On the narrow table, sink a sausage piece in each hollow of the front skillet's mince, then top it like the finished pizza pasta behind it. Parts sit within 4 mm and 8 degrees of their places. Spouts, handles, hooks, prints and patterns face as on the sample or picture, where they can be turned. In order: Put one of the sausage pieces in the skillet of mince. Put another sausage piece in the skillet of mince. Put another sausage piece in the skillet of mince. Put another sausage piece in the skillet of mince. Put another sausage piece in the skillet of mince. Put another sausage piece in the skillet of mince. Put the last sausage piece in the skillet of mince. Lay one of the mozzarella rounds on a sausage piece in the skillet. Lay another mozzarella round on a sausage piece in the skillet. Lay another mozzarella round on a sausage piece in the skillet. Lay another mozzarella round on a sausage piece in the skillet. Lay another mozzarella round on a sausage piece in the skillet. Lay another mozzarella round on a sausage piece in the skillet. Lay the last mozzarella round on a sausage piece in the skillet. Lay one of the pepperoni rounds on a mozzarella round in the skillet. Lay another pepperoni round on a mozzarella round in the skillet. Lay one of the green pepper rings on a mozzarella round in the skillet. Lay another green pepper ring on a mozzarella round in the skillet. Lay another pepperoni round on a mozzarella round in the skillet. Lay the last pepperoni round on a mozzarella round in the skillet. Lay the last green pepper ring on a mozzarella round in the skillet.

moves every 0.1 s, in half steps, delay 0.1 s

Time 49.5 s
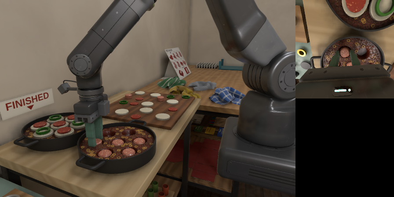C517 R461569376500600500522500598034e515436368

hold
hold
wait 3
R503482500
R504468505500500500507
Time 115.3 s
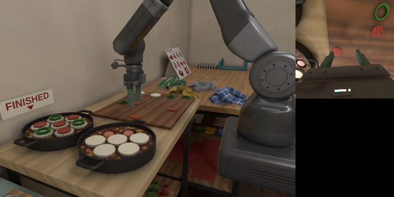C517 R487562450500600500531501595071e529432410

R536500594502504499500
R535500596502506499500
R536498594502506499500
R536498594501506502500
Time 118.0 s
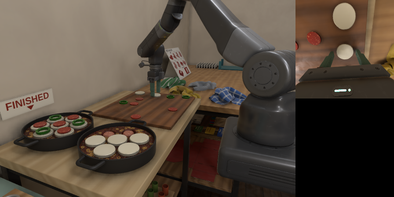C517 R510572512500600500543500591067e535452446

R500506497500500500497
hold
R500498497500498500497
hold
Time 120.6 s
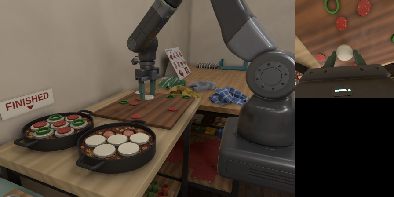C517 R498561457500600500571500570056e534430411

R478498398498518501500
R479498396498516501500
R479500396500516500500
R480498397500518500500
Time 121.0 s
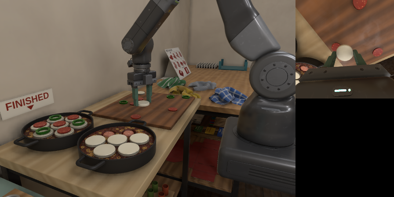C517 R492561434500600501580500560056e532426399

R480498397498518501500
R480498397498516501500
R478500398498516501500
R480500400498518501500
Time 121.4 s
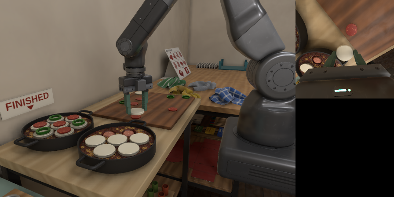C517 R487561411500600500587500549056e532425386

R482504409499518498500
R483508423499516498500
R489514446
R495516468498502501500
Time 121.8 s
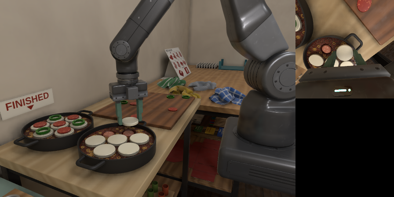C517 R484563394501600500592499539056e529426377

R499510486
hold
hold
R501498502
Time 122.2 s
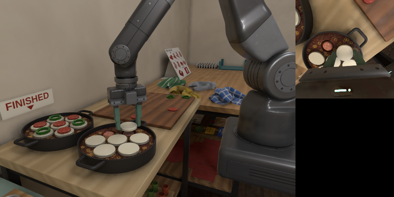C517 R483564392500600500592500539056e528426376

hold
hold
R503500503
hold
hold
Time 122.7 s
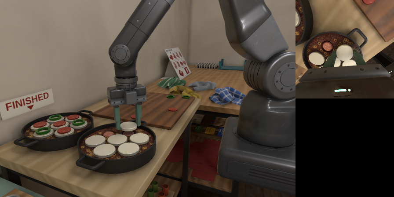C517 R483564393500600500592500539056e528426377

R503498500
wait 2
R503508500
R503518500
R500518500
R500512500500500500506
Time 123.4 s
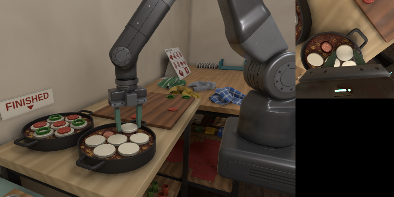C517 R484567393500600500592500539056e526428377

R503506500
hold
hold
hold
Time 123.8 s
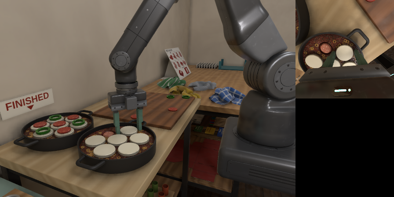C517 R483568393500600500592500539062e525428377

hold
R503484500
R502470506500500500510
R503468532
R501476561501496502500
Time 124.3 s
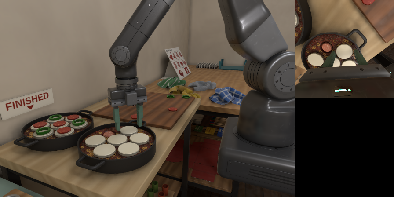C517 R484563396500600500592500539062e529426378

R503486586
R505494597500496500500
R504498603500494500500
R504498603
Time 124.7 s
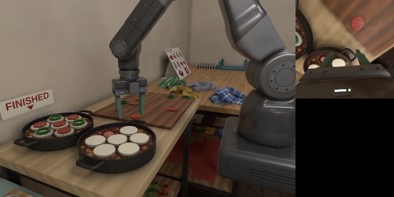C517 R484562416500600500590500543072e529427389

R504498603500496500500
R504498603500496500500
R506500601502496499500
R505500600503494500500
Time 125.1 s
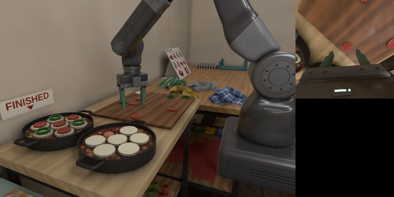C517 R485562439500600499589500546072e528430402

R503500601
R503498601500496500500
R505498600500496500500
R505498600503496500500
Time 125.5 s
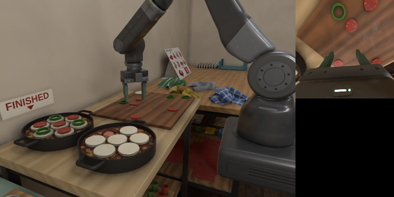C517 R485562462500600499587501549072e527435415

R503498601503496500500
R503500601500496500500
R503500601500496500500
R505498600501494502500
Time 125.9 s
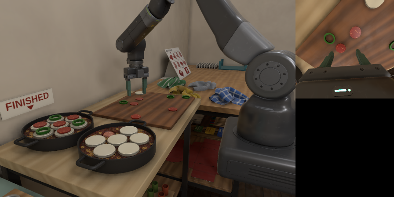C517 R486562485500600499586500552072e526443428

R505498600
R503498601502496499500
R503500601502496499500
R503504598501496502500
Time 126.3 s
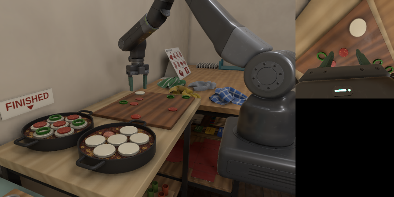C517 R487562508500600499584500555072e526453440

R503510586501496502500
R503516570502496499500
R501522546
R501524523501498502500
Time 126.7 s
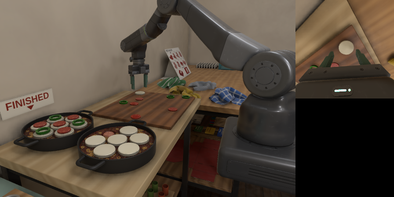C517 R487566524501600499582500557072e525466450

R501514507
hold
hold
R500498497
hold
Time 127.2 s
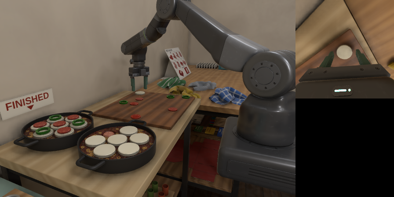C517 R487568525500600500582500558072e525467451

hold
R501498494
hold
hold
hold
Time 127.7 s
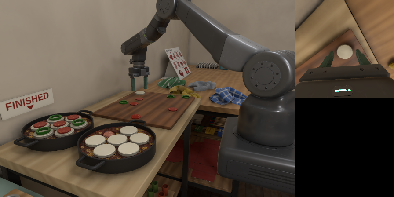C517 R487568525500600500582500558072e525467451

R500510497500500500497
R500520497
R500520497
R500514497
R500506497500500500497
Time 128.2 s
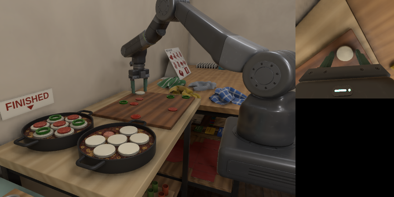C517 R487572525500600499582500558069e524469452

hold
R502498499500500500497
hold
R502498499503500500497
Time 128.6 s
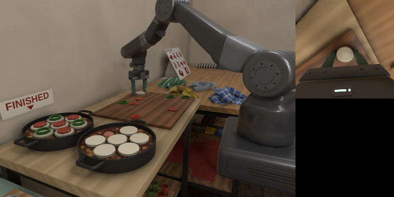C517 R487573525500600499582500558063e524470452

hold
R500498497500500500497
R500498497
hold
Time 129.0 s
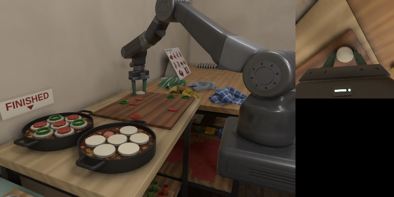C517 R487573525500600500582500558057e524470452

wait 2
R502482496
R501466494
R498452476
R495448453
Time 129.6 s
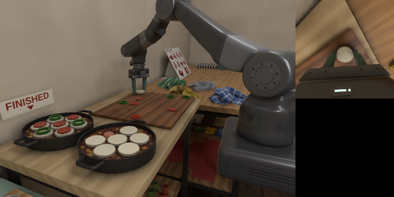C517 R487568524500600500582500558057e525465450

R490460425
R485478403
R485490393
R485494393
